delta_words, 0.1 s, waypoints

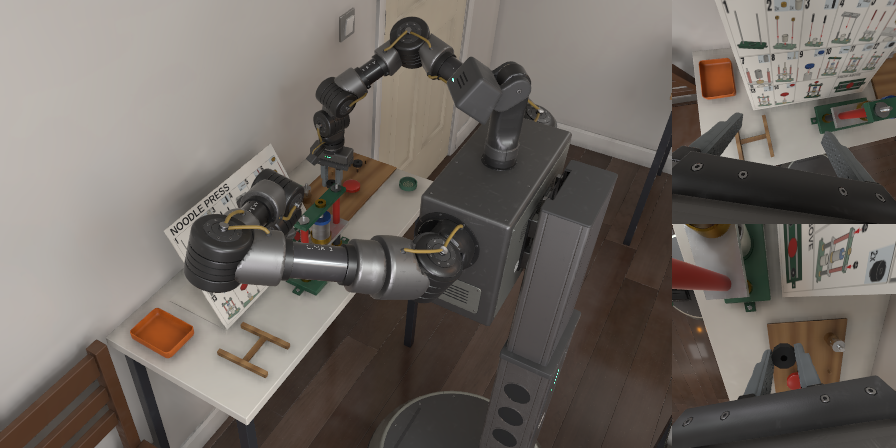R -18 1176 1523, -1 100 0, -92 -1 39, 29. L -178 1070 1123, -28 87 40, 82 0 58, 110. Base. Camera 1322, 0 66 75, 100 1 0

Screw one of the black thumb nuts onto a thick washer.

R right 6 up 68 near 42 ccw 14 close 11 L right 0 tipaway 0 B500500500
